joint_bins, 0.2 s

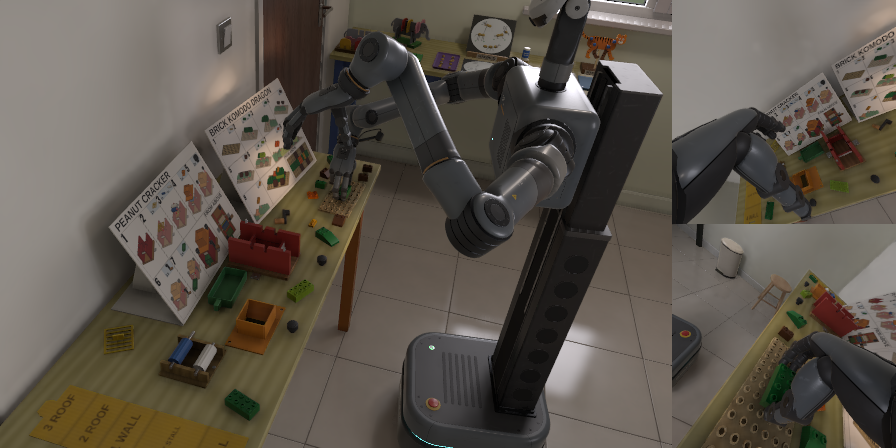R joints 26 60 -41 107 87 -58 -45, 508 -189 31, 0 -2 -100, 19 98 -2, 58, tips 17 7 124, 27 81 125, 6 81 124, -13 42 57. L joints 51 74 -17 124 72 -98 51, 542 246 423, 0 0 -100, -100 0 0, 96, tips 17 13 122, 29 -106 123, 6 -107 125, -18 -107 121. Torso joints 655. Camera 424 1286 977, 5 -81 -59, -99 -12 7

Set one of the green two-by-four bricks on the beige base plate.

128 128 129 127 129 128 127 114 128 128 128 128 128 128 128 128 128 128 128 128 128 128 128 128 128 128 128 255 128 128 128 128 128 128 128 128 128 128 128 128 128
